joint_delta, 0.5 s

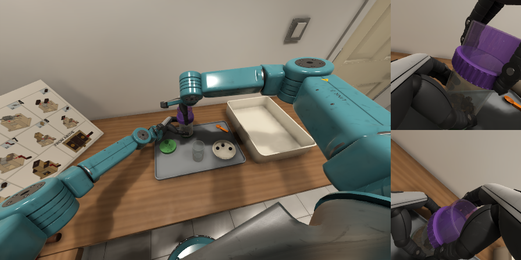R joints 98 38 -97 103 51 -78 86, 577 -174 942, 0 0 -100, 97 -25 0, 67, tips 15 5 125, 22 87 126, 4 87 125. L joints 69 2 -85 52 118 -13 15, 579 -170 867, -22 -85 -47, -97 24 0, 58, tips 16 -8 125, 21 -81 126, 4 -81 125. Torso joints 278. Base. Head -24 47. Camera 152 -33 1332, 62 -28 -73, -41 -91 0

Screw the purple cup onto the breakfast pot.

R501325497296607225908485t504551487i499465493m501479496 L500500499500499502500485t505444480i499538489m500523494 B500500500
